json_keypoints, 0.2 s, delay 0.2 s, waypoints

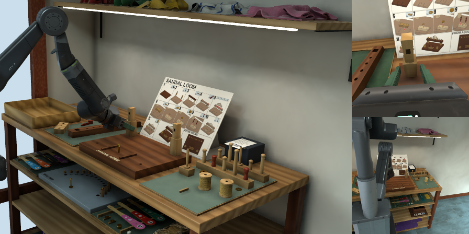R 710 -110 77, 87 0 -48, -1 -100 0, 52. Base. Camera -390 -1562 626, 67 70 -26, 73 -68 5
{"arm": {"points": [605.2, -109.8, 135.2, 710.4, -74.1, 77.1, 710.0, -146.4, 77.0]}, "base": [0.0, 0.0, 0.000]}

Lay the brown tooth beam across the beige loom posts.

{"arm": {"points": [580.5, -111.8, 159.3, 685.3, -65.7, 100.8, 685.0, -158.0, 100.2]}}
